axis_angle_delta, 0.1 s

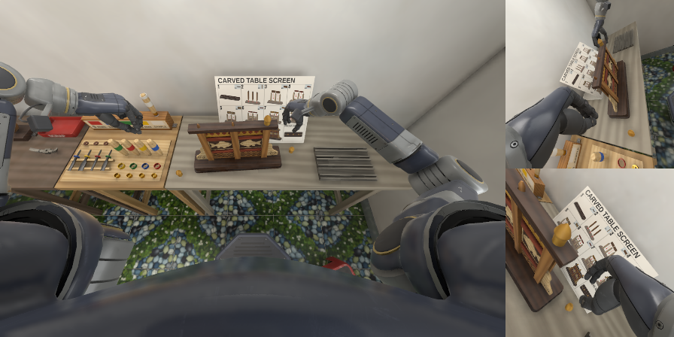R 553 -149 204, 0 2 -100, 88 47 1, 31, tips 15 24 125, 24 70 126, 7 70 125, -10 40 66, -22 39 60. L 443 359 308, 4 -7 -100, -56 83 -9, 0, tips 15 -44 124, 24 -52 126, 6 -53 125, -10 -41 61, -21 -41 55. Base. Head 0 62. Camera 98 1 707, 47 0 -88, 0 -100 0

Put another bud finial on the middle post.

right position: 0.5 -1.5 -5.1; rotation: -0.02 0.03 -1.00 2.0; gripper: 3.2; thumb: 0.0 -0.1 0.0; index: 0.0 0.0 0.0; middle: 0.0 0.0 0.0; ring: 0.0 0.0 0.0; little: 0.1 0.0 -0.1
left position: 0.0 0.0 0.0; gripper: 0.0; thumb: 0.1 -0.4 -0.1; index: -0.1 0.3 -0.1; middle: 0.0 0.1 -0.1; ring: 0.0 0.0 0.0; little: 0.0 0.0 0.0
base: 0.0 0.0 0.0
